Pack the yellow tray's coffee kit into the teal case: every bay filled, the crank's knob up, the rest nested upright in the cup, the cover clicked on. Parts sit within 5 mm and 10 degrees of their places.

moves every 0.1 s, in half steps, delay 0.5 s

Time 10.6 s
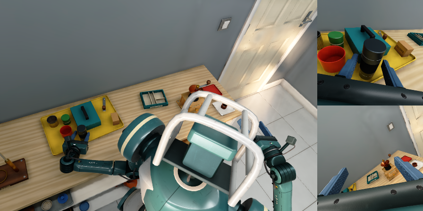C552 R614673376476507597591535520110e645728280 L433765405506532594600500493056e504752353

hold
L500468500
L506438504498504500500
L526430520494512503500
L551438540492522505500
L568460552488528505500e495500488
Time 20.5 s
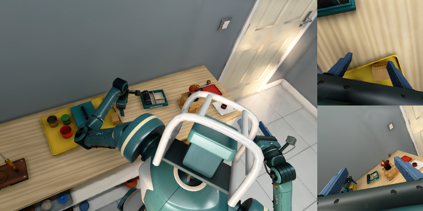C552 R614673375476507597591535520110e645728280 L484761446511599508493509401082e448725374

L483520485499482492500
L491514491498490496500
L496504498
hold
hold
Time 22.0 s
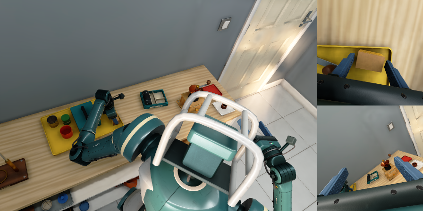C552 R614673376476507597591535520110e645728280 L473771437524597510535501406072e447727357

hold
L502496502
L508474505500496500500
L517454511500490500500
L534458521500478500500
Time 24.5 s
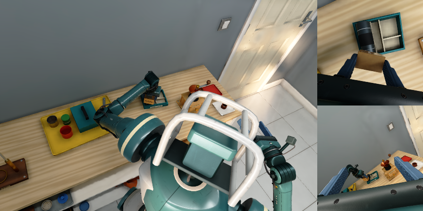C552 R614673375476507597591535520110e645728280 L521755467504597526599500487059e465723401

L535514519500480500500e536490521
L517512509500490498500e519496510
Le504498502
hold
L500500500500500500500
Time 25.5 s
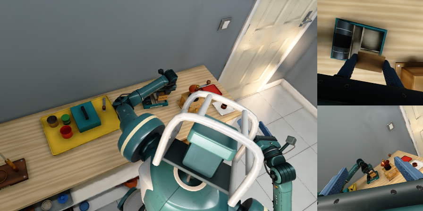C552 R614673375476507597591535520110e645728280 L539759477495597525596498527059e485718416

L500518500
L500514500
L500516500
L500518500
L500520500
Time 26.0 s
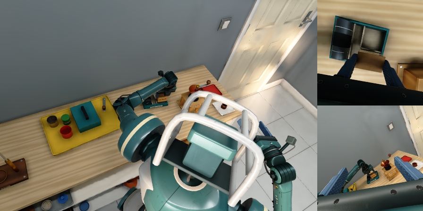C552 R614673376476507597591535520110e645728280 L539762477494597525596499528059e486719415

L500520500
L500516500
L500510500502500500510
L500504500500500500508
L500500500500500500500
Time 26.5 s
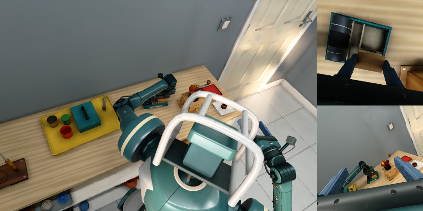C552 R614673376476507597591535520110e645728280 L539767477494597525596499528059e486720414

hold
L500500500
hold
hold
L498470498
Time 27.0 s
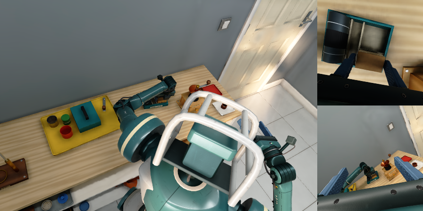C552 R614673375476507597591535520110e645728280 L539770477494597525596499528067e486721414

L488442495500496500500
L455442486502486500500
L422460474502476502500
L402474466502470502500
L396482465502466502500e416476469
L395486463502466502500e419470465
L395488461500466504500e419462461
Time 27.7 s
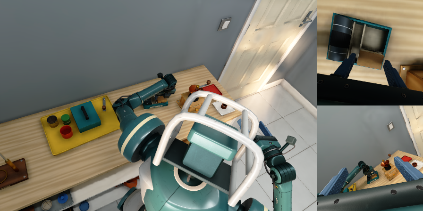C552 R614673376476507597591535520110e645728280 L538764476493596525596499529067e484719415

L395488463502466504500e425460458
L395486463502468504500e434470450
L395488461502470502500e443492437
L395490461502470502500e456514428
L393492461500470504500e464520425
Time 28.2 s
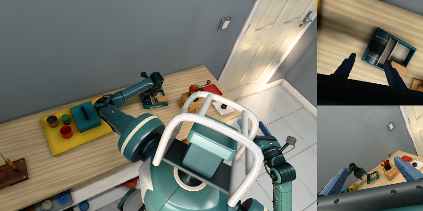C552 R614673376476507597591535520110e645728280 L513756468485596525584499554067e463712408

L393494461500472504500e464504427
L393498461502476504500e466500425
L393500461502480504500
L393502461502482502500
L395504463500482502500
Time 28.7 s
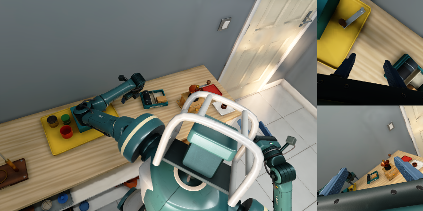C552 R614673375476507597591535520110e645728280 L486753458477595521565499576067e445708392

L395506463500484502500e495514435
L397508461500488502500e497512438
L397508461502488502500e497504444
L397508463502488504500e496498450
L399508464500488502500
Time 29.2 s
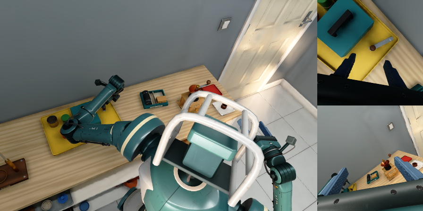C552 R614673376476507597591535520110e645728280 L458752448472594517548499587067e438710372

L401510462500490502500
L403512464502490502500e504506470
L412520467502490502500e508510481
L444534479e507510489
L475540492500498502500
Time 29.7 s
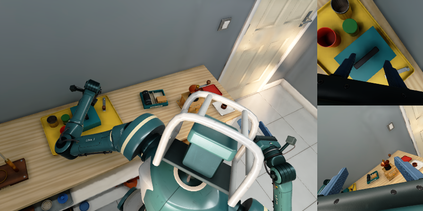C552 R614673375476507597591535520110e645728280 L429754438469594514537498593067e436712356

L494528498
hold
hold
L500500500
L500502500500500500490
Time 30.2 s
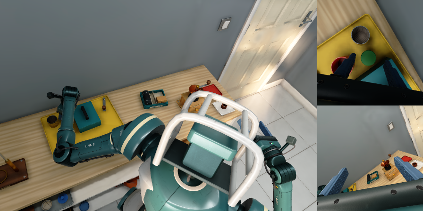C552 R614673375476507597591535520110e645728280 L405760430467594512529498596067e437713349

L500508500
L502514502
L502518502
L500516504
L500510502
L500506500
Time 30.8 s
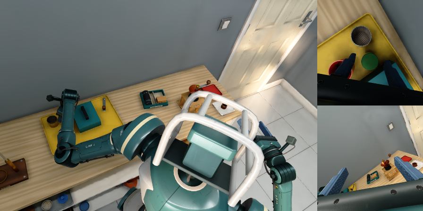C552 R614673376476507597591535520110e645728280 L404763430466593512529498596067e438714349

hold
hold
L500500500500500500477
hold
hold
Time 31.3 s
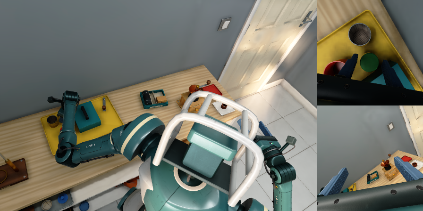C552 R614673376476507597591535520110e645728280 L405767430466593512529498596057e439715349

hold
L500496500
L500476500
L498452500
L483442493500504500500e493488493
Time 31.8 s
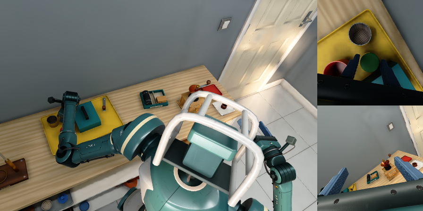C552 R614673376476507597591535520110e645728280 L405768430466593512529498596044e439715349

L467444485500508500500e501500492
L461460481500510500500e501500490
L465474483500508500500
L479488490500504500500
L492496495
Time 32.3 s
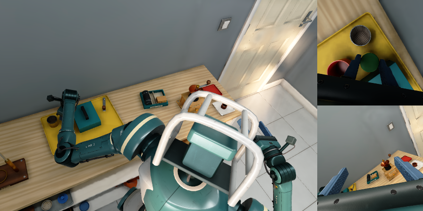C552 R614673376476507597591535520110e645728280 L404762430466593512529498596043e438714349

hold
hold
L482502501
L464506499
L462506499
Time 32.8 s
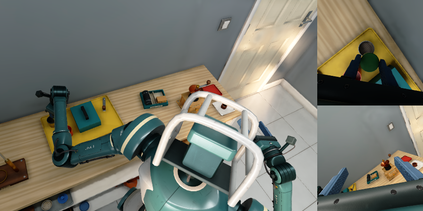C552 R614673375476507597591535520110e645728280 L396753426468594514535498594043e437712347

L470504500500502502500
L482508499
L494512500
L500516500
L500518500
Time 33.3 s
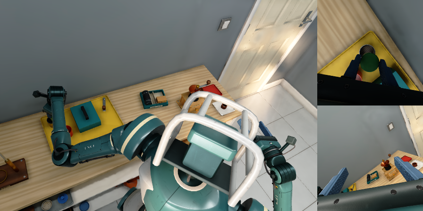C552 R614673376476507597591535520110e645728280 L392753426468594514535498594043e436712347

L500522500
L500524500
L502524500
L502524500
L500522500
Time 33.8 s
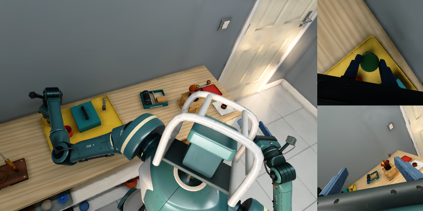C552 R614673376476507597591535520110e645728280 L388756426467593514536498593043e436711348

L500522498
L500516500
L500510500500500500522
hold
hold
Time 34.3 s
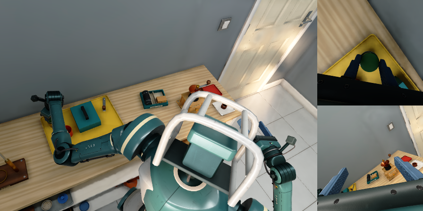C552 R614673376476507597591535520110e645728280 L388763426467593515536498593043e437714349

hold
hold
hold
L500506500
L500510500502500502500
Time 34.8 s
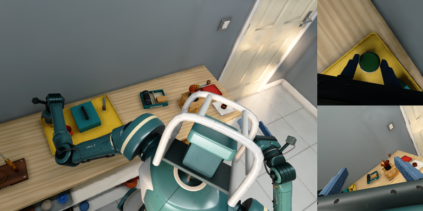C552 R614673376476507597591535520110e645728280 L388766426467593514536498593055e438715349

L500510500
hold
hold
L500500500500500500477
hold
hold
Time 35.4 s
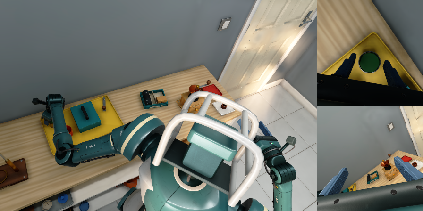C552 R614673376476507597591535520110e645728280 L388768426466593515536498593065e438715349

hold
L500496500
L500478500
L502458498
L519450492500506500500
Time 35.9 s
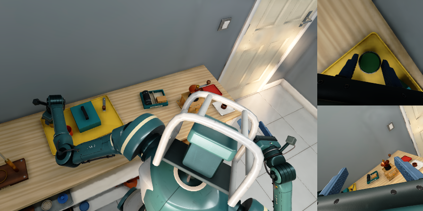C552 R614673376476507597591535520110e645728280 L388768426466593515536498593052e439716349

L536450481500510500500e505498464
L551462468500514500500e522522456
L561478465500516500500e528528452
L555488468498516500500e522516456
L542490477498512498500
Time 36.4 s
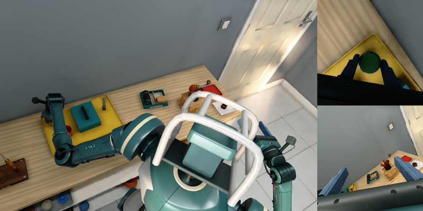C552 R614673376476508597591535520110e645728280 L388764426466593515536498593051e438714348

L523496488500506498500
hold
hold
hold
L513502487
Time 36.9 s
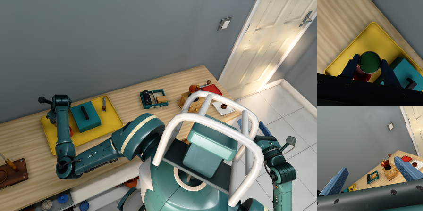C552 R614673376476507597591535520110e645728280 L401755418467593519548498588051e442717336

L526504476
L526504472
L522506478
L513512489
L504516498
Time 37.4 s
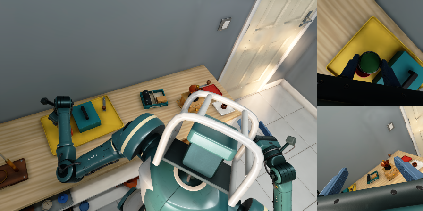C552 R614673376476507597591535520110e645728280 L404754416469593520550498587051e443717334

L500520500
L500524500
L500526498
L500528500
L500528500
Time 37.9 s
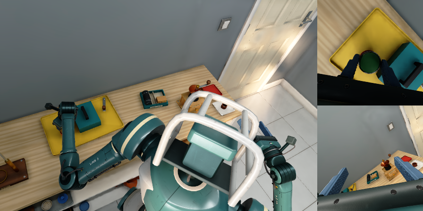C552 R614673375476507597591535520110e645728280 L410757411469593520550498587051e447719327

L500526500
L500516500
L500510500500500500521
hold
hold
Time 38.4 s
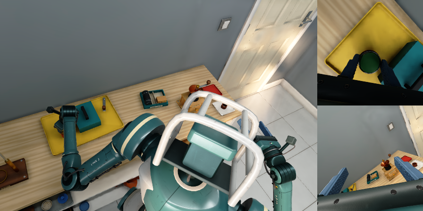C552 R614673375476507597591535520110e645728280 L410764411469593520550498587051e448721327

hold
hold
hold
L500508500
L502516500498500498500
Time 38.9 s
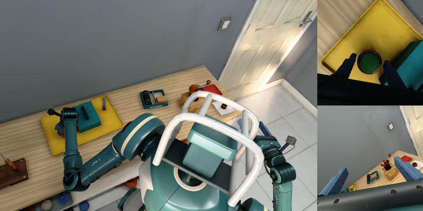C552 R614673376476507597591535520110e645728280 L410767411469593520550498587069e449722327

L502518500496500496500
L500516500
L500512500
hold
L500502500
L500500500500500500477
hold
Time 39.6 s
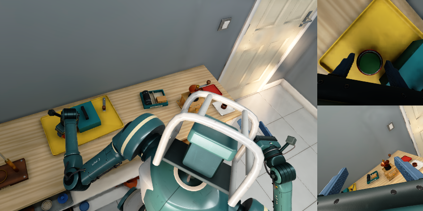C552 R614673376476507597591535520110e645728280 L410770411470594519550498587072e449723328

hold
L500500500
L500496500
L500470500
L500440500
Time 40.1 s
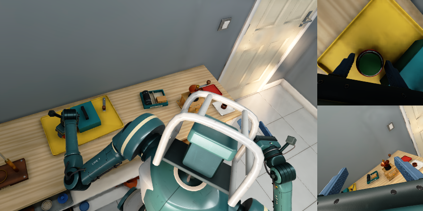C552 R614673376476507597591535520110e645728280 L410771411470594519550499587066e450723328

L506412502500502500500
L513402509500506500500
L540416527500514500500
L567440544500522500500
L582468555500530500500
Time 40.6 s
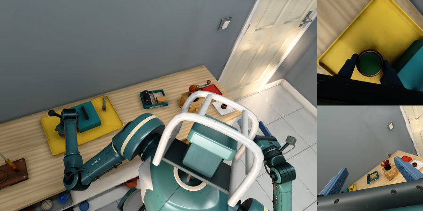C552 R614673376476508597591535520110e645728280 L410769411470594519550499587058e449722328

L589488560500534498500
L593496562500534498500e492510550
L595496562500532500500
L595496562500532500500
L595496562500534500500
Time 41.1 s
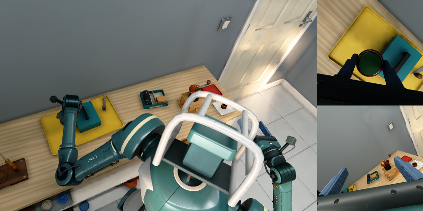C552 R614673375476507597591535520110e645728280 L418747416472594522559499581058e443716331

L595498560500532498500
L593500560500528498500
L593502560500522500500
L593504560502518500500
L593506560502516498500
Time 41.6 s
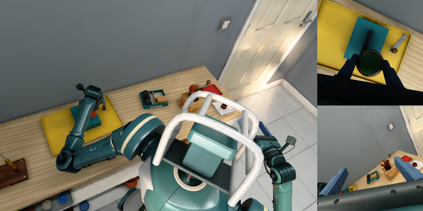C552 R614673376476508597591535520110e645728280 L444745432480594529581499559058e440717345

L593508560500512498500
L593510560e520470600
L591512560500502498500e524462598
L586514555500500498500
L582514551500496498500
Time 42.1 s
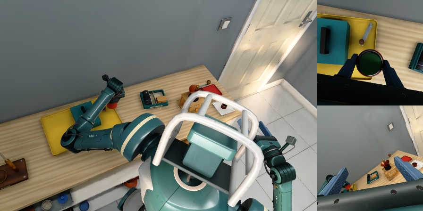C552 R614673376476508597591535520110e645728280 L470745448487594533593500538058e440715368

L574512546502494498500
L567512544502494498500e554504557
L565512541500494498500e569542542
L574516546500494498500e587558537
L588518553500494498500
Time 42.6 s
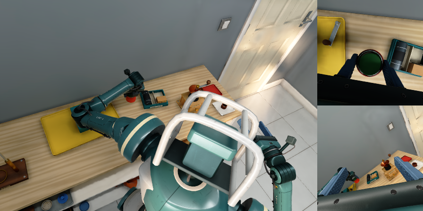C552 R614673376476508597591535520110e645728280 L495749464489594533594500533058e446707394

L594518558500492500500
L594518556502492500500e611516541
L579518545502494498500e583496535
L554520532502496498500e558494523
L529516516
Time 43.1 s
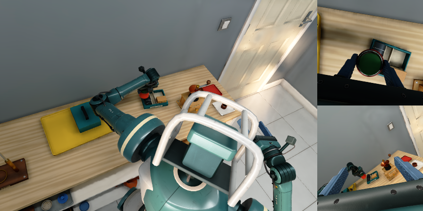C552 R614673376476508597591535520110e645728280 L513752476487594532592499539058e464710410

L512506505
hold
hold
L502510500
L502520500500498502500
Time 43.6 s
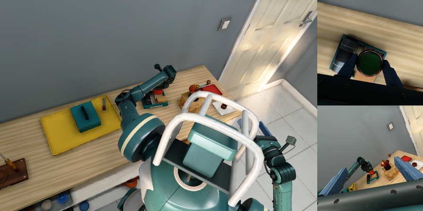C552 R614673376476508597591535520110e645728280 L534757490485594531589499545058e489714419

L500522500
L500518502502500500500
L500516500
L500514498
L500516498
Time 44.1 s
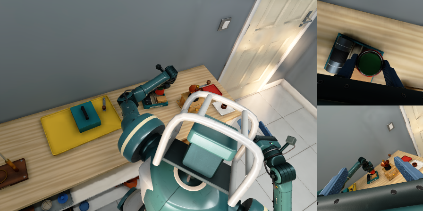C552 R614673376476507597591535520110e645728280 L535759490485594532589499545058e491714420

L500518500
L500520500
L502520500
L500514500
L500508500500500500510
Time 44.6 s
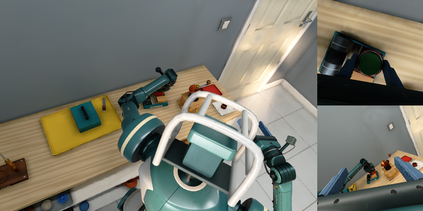C552 R614673376476507597591535520110e645728280 L535764490485593532589499546058e492716419

L500504500500500500509
hold
hold
hold
hold
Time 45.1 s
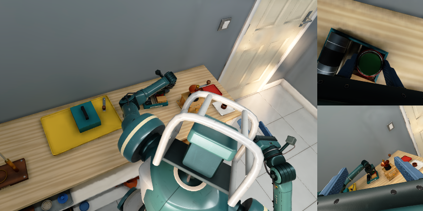C552 R614673376476508597591535520110e645728280 L536770491484593532589499546058e493717418

L498472500
L490446495500496500500
L463444485500484498500
L438460473498472498500
L422474468496466496500
L419484465496464496476
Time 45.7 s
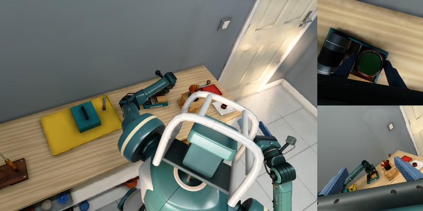C552 R614673376476507597591535520110e645728280 L536770490484593532589499546067e493717418

L417490463496464496500
L417492463498464496500
L417494463498464496500e436482473
L417498463496466498500
L417500463496466498500
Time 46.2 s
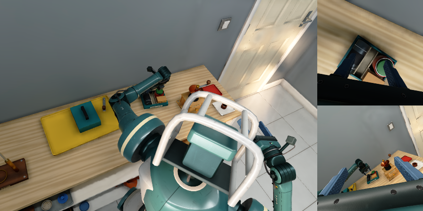C552 R614673376476507597591535520110e645728280 L522758484481594527577497563067e481714417

L419500465498464496500
L419504463498464496500e447474464
L419506463496464496500e455490458
L417508463496464496500e464506453
L419512463496464498500e470518449
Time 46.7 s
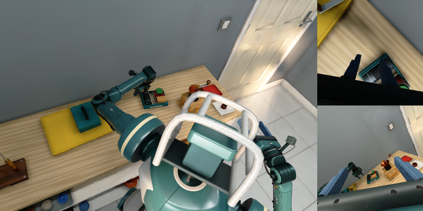C552 R614673376476507597591535520110e645728280 L499756474477596518552496585043e462708410

L419514463496466498500e476526448
L419516463498466498500
L421516463498466498500
L427518464496466498500
L444524473498474498500
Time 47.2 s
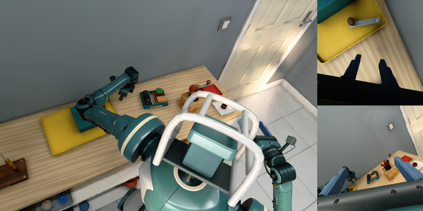C552 R614673376476507597591535520110e645728280 L477758465478597508521496598043e448704399

L467528485500486500500
L485518493500494500500
L496506498
hold
hold
